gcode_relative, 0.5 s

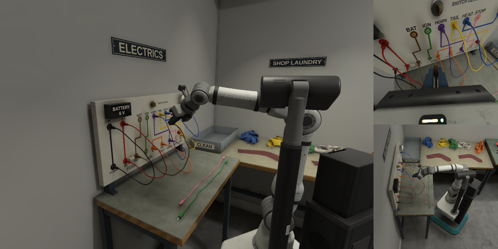R 407 332 302, 71 30 -63, 39 -92 0, 10. Base. Camera -420 597 492, 90 -37 -23, -38 -93 0

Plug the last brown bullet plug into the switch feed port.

G91 G1 X51.9 Y76.1 Z-4.4 A-0.1 B-0.2 C13.2 S0.0
